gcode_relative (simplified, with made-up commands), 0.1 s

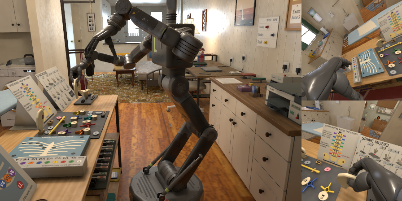R 534 -299 970, 12 41 -90, 96 -29 0, 4, tips 15 37 124, 24 56 125, 6 56 125, -10 43 56, -22 42 51. L 424 355 1185, 0 1 -100, -100 0 0, 96, tips 15 12 123, 21 -106 124, 4 -106 125, -13 -107 122, -28 -104 102. Base. Camera 557 1439 1297, -29 -92 -27, -95 31 -2

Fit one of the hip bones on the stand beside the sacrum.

T1 G91 G1 X-16.3 Y-23.4 Z1.7 A-0.1 B0.0 C-0.3 S0.0
